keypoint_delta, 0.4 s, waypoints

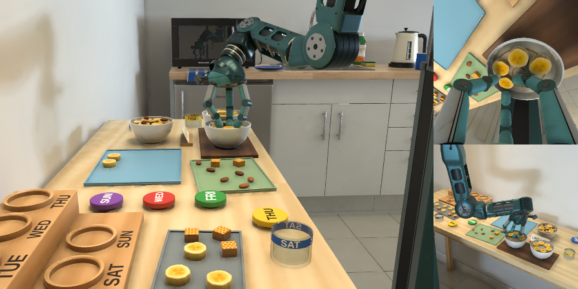R 30 210 975, 2 95 -31, 92 11 39, 30, tips 0 -24 152, 20 11 152, -20 12 152. Base. Camera 1109, 0 26 96, 100 0 0

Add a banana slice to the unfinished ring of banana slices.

R490480497493500498507501504t500496500i503502500m496502500 B500500500
